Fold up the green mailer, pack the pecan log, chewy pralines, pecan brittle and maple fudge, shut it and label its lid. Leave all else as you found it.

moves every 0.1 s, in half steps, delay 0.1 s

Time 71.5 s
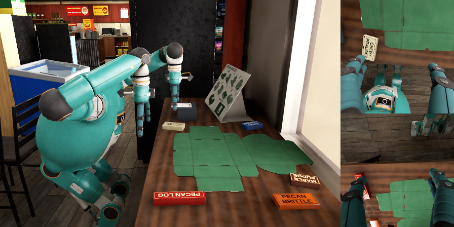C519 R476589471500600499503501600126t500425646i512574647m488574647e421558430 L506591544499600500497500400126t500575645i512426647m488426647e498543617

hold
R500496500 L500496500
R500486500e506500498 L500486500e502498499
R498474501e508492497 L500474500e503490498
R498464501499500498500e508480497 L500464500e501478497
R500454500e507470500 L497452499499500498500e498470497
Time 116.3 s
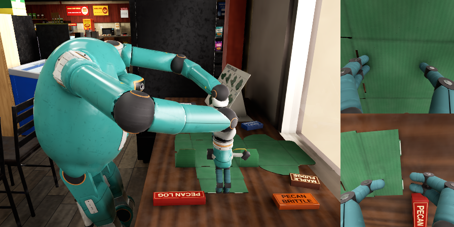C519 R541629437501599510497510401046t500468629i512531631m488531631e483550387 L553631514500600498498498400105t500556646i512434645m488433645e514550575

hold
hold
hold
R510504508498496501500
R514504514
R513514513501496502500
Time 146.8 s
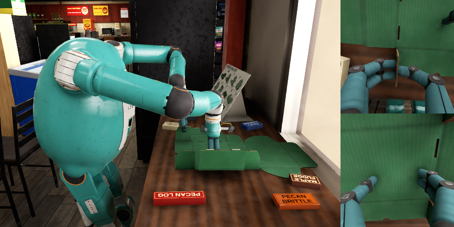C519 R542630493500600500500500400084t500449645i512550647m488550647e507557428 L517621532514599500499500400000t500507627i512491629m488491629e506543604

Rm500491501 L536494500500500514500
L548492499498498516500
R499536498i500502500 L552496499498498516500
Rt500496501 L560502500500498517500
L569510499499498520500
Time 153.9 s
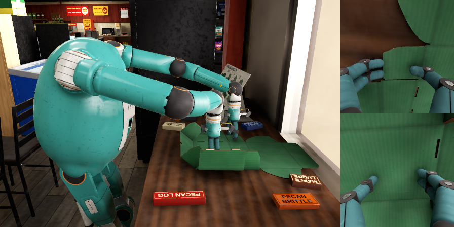C519 R542630493500600500499500400084t500449646i512549647m488551647e507557428 L576635543500600490498490400047t500532629i512468630m488467630e512555580

L502500492497500502500m500503502
L502492489
Rt500502501 L502484489494502502500i500503500
L502476489493502500500i500504500m500505500
Rm500488501 L503466486490500499500i500505499m500506499
Rt500501501i500504501 L502462482488500501500i500506499m500506498
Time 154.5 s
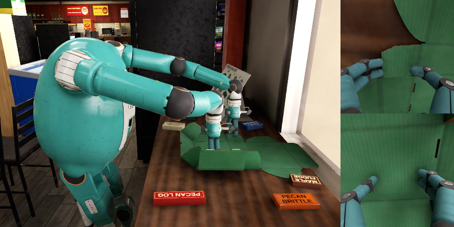C519 R542630493500600500499500400084t500449645i512549646m488551646e507557427 L576631543499599488498488401049t500532629i512466632m488466633e512554582

Rm500487501 L502460474488500501500i500506498m500507497
L503466472488500501500i500507498m500508497
L502494492487502502500i500507498
L502524518486502500500i500506498m500507498
Ri500505500 L502544532488500501500
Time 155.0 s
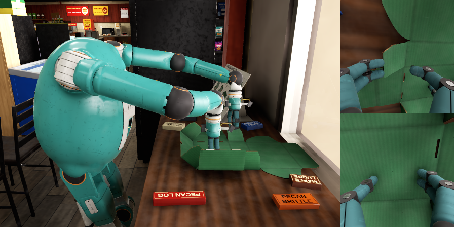C519 R542630493501600500499500400083t500449646i512549647m488550646e507557428 L576622540500598480498480402047t500532629i512468631m488468631e512550586

Rt500501500 L503546529
Rm500489501 L503538519i500498501m500499500
L503532505i500496501m500496501
Ri500506500 L503520493
L503510486m500497501
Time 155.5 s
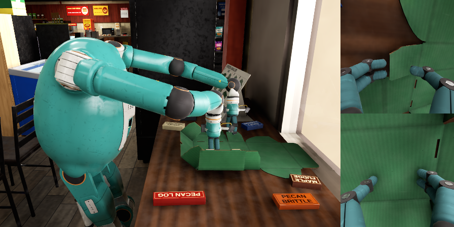C519 R542630493501600500499500400083t500449645i512549646m488549646e507557428 L576632546499596474498474404043t500532629i512471630m488472630e510556588

Rt500501501 L503504479
L502502474
L502502482e499510488
Le496522493
Rm500490502 Le493530497
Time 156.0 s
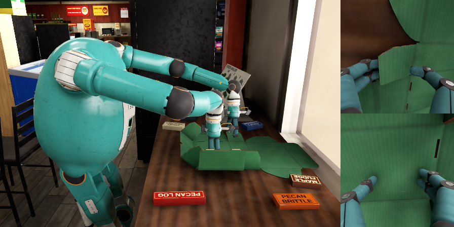C519 R542630493500600500499500400085t500449645i512552646m488549646e507557428 L576632541500596474498474404046t500532629i512469630m488470631e510557585

Ri500502501 Le492530496
Rm500490502 Le491530494
Rm500491502 Le492528491
Ri500501500 Le493528490
Ri500500499m500491501 Le492528488
